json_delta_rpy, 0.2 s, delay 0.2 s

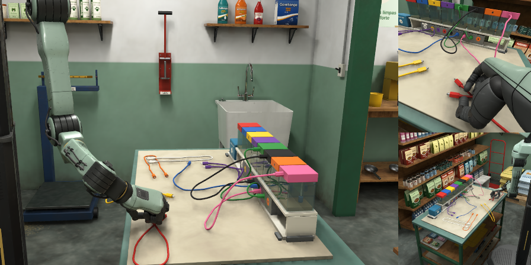R 321 -332 33, 15 44 -88, 97 -23 5, 5, tips 22 39 128, 24 73 130, 8 53 90, -13 48 79. Base. Camera 31 -1440 595, 37 90 -24, 93 -37 2

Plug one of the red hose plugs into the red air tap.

{"arm": {"position": {"x": 1.2, "y": 2.8, "z": -10.0}, "rotation": {"roll": 0.4, "pitch": 0.3, "yaw": 1.3}, "grip": 0.05}}
